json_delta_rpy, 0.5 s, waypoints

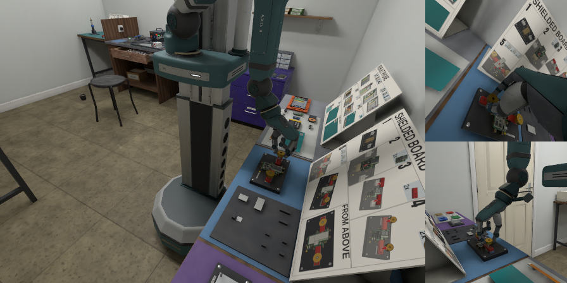R 144 436 57, 1 1 -100, 22 98 1, 10, tips 15 30 124, 15 64 125, 7 45 62. Base. Camera 742 462 483, -73 -35 -58, -46 89 4

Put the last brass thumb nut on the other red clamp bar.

{"arm": {"position": {"x": -0.1, "y": -0.1, "z": -3.7}, "rotation": {"roll": 0.0, "pitch": -0.1, "yaw": -0.6}, "grip": 0.00, "thumb": {"thumb_x": 0.8, "thumb_y": 9.9, "thumb_z": -2.7}, "index": {"index_x": 1.3, "index_y": -9.3, "index_z": -2.4}, "middle": {"middle_x": 0.0, "middle_y": -0.9, "middle_z": 0.9}}, "base": {"forward": -0.1, "left": 0.0, "turn_left": 0.0}}
